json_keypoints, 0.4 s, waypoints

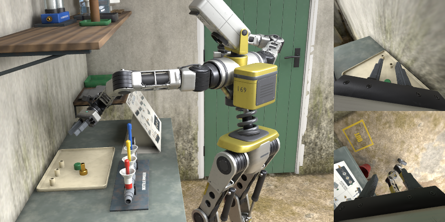R 327 -261 1088, 0 0 -100, -72 -69 0, 66. L 429 604 958, -13 87 -47, 99 7 -14, 34. Base. Camera -946 1242 1529, 72 -62 -32, -66 -75 -3
{"right": {"points": [326.9, -261.2, 1207.7, 357.8, -231.0, 1087.8, 295.7, -290.4, 1087.6]}, "left": {"points": [444.3, 499.3, 1014.9, 455.7, 605.8, 954.4, 402.0, 602.1, 962.3]}, "base": [0.0, 0.0, 0.000]}

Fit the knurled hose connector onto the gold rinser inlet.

{"right": {"points": [326.9, -261.0, 1207.6, 357.7, -230.8, 1087.7, 295.6, -290.3, 1087.6]}, "left": {"points": [412.8, 505.7, 929.8, 399.1, 623.2, 895.7, 347.9, 604.8, 896.3]}}
